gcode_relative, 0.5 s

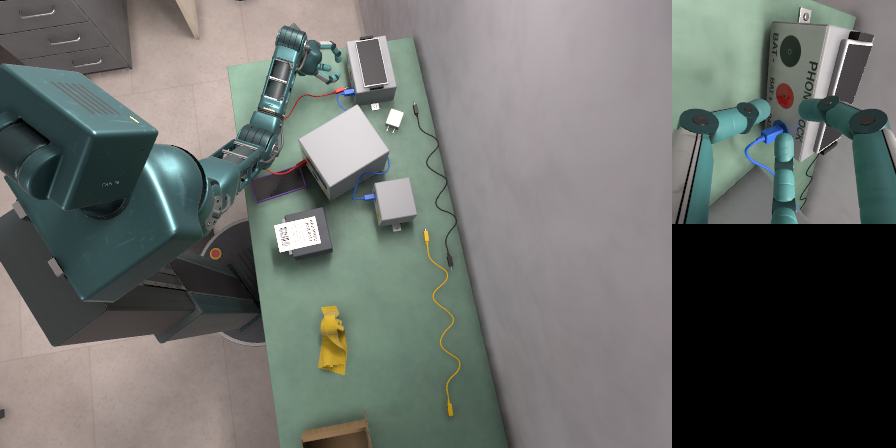R 586 263 95, 63 -24 -73, 44 -67 60, 30, tips 0 -23 153, 20 12 152, -20 12 152. Base. Camera 177 -294 1253, 12 16 -98, 80 -60 0

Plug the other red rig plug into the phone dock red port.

G91 G1 X1.3 Y1.2 Z5.9 A-10.5 B3.4 C16.3 S29.8
